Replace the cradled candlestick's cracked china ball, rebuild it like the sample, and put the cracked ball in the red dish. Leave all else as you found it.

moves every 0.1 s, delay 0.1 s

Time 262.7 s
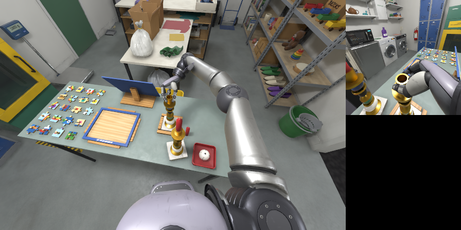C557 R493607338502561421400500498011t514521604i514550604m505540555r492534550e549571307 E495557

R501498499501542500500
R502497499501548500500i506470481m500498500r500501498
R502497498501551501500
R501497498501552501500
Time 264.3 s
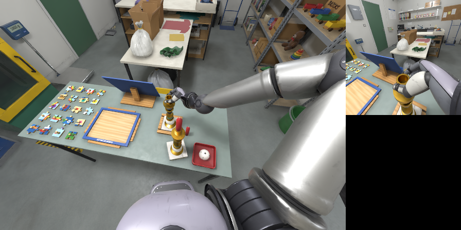C557 R491607341421560509512501599009t514522604i514547604m505539552r491536547e566528284 E495557

hold
Ri506472482r500501500
hold
Rt501520493i502484492m500499500
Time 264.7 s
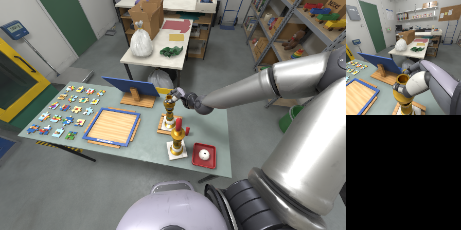C557 R492607341421560510513501599009t514522604i514547604m505539552r491536547e566528284 E495557

R500497498t500499500i500499500m500500501r500499500
R501497498t500498500i499501500r500499500
R501498498t500498500i497503500
R502499498t500498500i499503500
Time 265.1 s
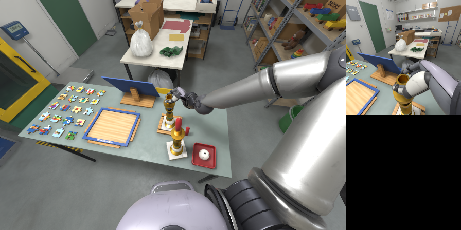C557 R492606341421561511514500599013t514519604i515549605m505540553r491536547e565527284 E495557

R503500498t500494500i499509500m500499502r500499502
R504500498t499486500i499521500m500499504r500499504
Rt499488500i498525499m500498504r500499506
R502500499t499493500i499515500m500498507r501499505
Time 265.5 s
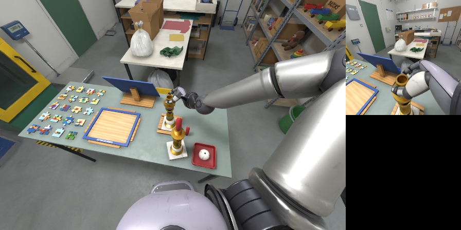C557 R493606341422561511514500599028t513511604i513564605m505539555r491535549e566527283 E495557

R501500499i500504500r500499505
R503499499i500498501
R507497499500498500500m500500502r500500502
R514494499500495500500
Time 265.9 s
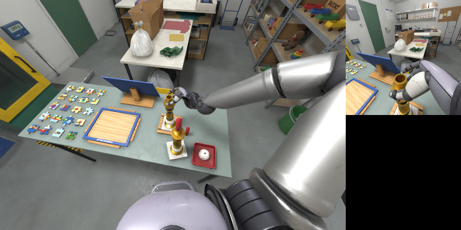C557 R494606341422561511514500599036t512506604i513573605m505537561r491533555e568528283 E495557

R522491499500491500500
R526491499500490500500
R524492499500491500500
R517495499500493499500
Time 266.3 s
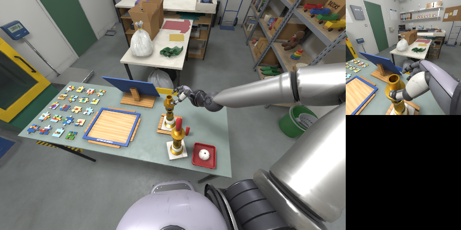C557 R501604341421561504505500600035t513506604i513572606m505537562r492534555e580533277 E495557

hold
hold
hold
R499499499
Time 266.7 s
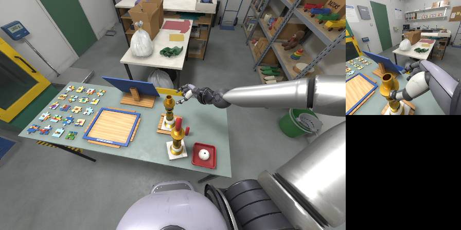C557 R504603340421562500500500600035t513506604i513572606m505537562r492534555e584536275 E495557

hold
hold
R501504499500497499500
R504511499500492498500
R510523498500484496500
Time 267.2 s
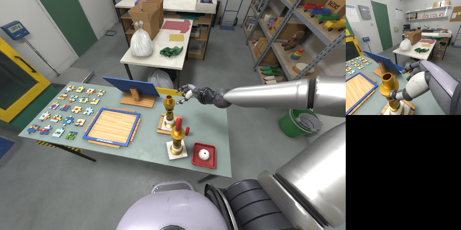C557 R504604340422563498497500600035t513506604i513572606m505537562r492534555e585538275 E495557

R517535497501477493500
R524547497502472490500
R529553496503469489500
R529557493504468490500
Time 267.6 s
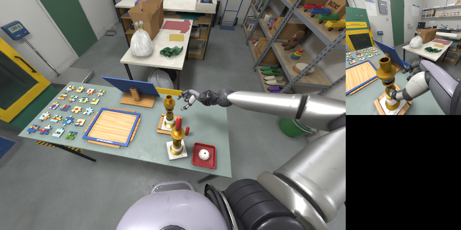C557 R510617338432569478470500595035t513506604i513572606m505537562r492534555e594560276 E495557

R526558490505467491500
R522559488505468492500
R518559486506469493500
R515557486506472494500
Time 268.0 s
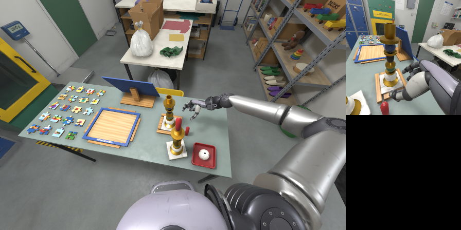C557 R519636335450577460439500579035t513507604i513572606m505537562r492534555e594572279 E495557

R512553485506476495500
R509542488505482496500
R505530490503487497500
R502517494
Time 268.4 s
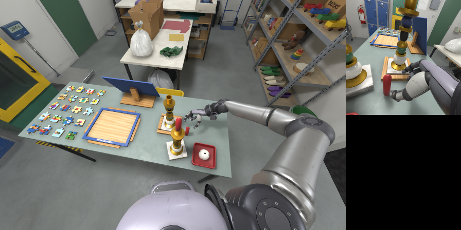C557 R523651331463581455422500563035t512507604i513572606m505537562r492534555e590578283 E495557

hold
hold
hold
hold
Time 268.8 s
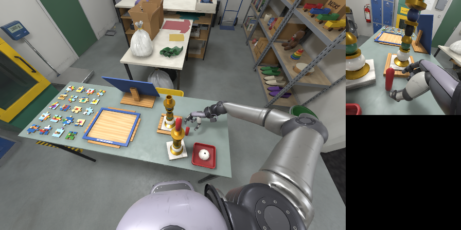C557 R523654330465582454420500561035t512507604i513572606m505537562r492534555e590579284 E495557

R491506489t500505501i500497500
R485511480t500512501i500489500
R485511480t500512500i500489500
R490506487t500510500i500488500
Rt500510500i500487500
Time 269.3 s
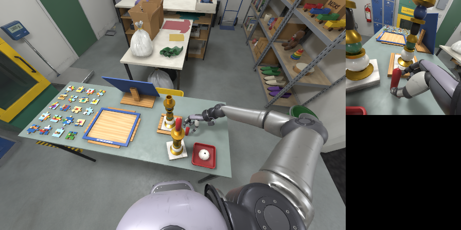C557 R520656325465582454420500561020t513517605i513563606m505537562r492534555e590580284 E495557

Rt500510500i500487500
R499500499t500510500i500493500
Rt500500499i500497499
Rt500504498i501492497m500500499r500500499
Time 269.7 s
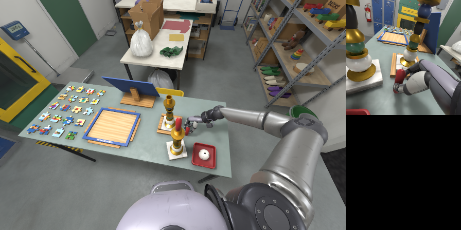C557 R519657325465582454421500561009t513524605i512554607m505537562r492534555e590580284 E495557

R500499499t501506498i502490497m501500497r500500497
R499494500t501508498
R499486500t501509498m500500497
R498470500m500500497r500500498
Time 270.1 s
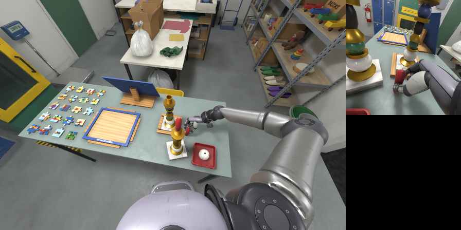C557 R519656324465582454421500561009t512523605i513552605m506537560r492534553e590579283 E495557

R497456501r500500498
R493442503
R490434505t501508498m500500497r500500498
R485429508
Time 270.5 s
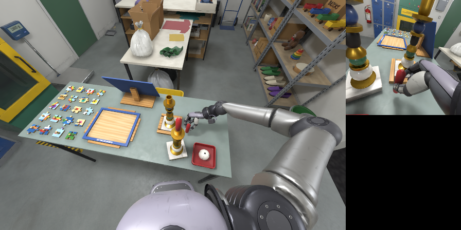C557 R518642325465582454421500561009t513523605i513552606m505537557r492534551e593571281 E495557

R482428510
R480428512r500501499e495474502
R479429512e493476504
R479429512
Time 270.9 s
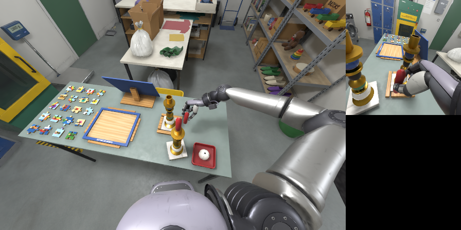C557 R513620329465582454421500561009t513523604i513552606m505537555r492534549e592563281 E495557

R478428512
R478429512
R476433513
R472449516
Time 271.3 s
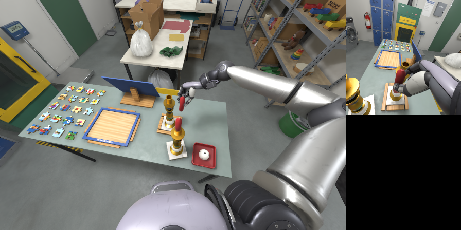C557 R506597333465582454421500561009t513523604i513552606m505537555r492535549e587554284 E495557

R467467519
R468486519
R473498516
R483502509
